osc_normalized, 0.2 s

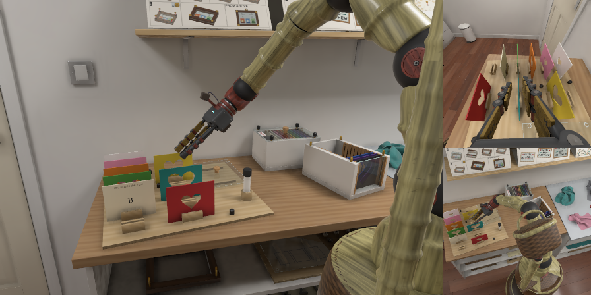R 616 262 175, 11 74 -67, 99 -15 0, 26. Base. Camera -204 584 487, 83 -46 -32, -48 -87 0

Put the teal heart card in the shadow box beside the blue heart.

[0.027, 0.074, -0.022, 0.001, 0.002, -0.004, 0.61, 0.000, 0.000, 0.000]
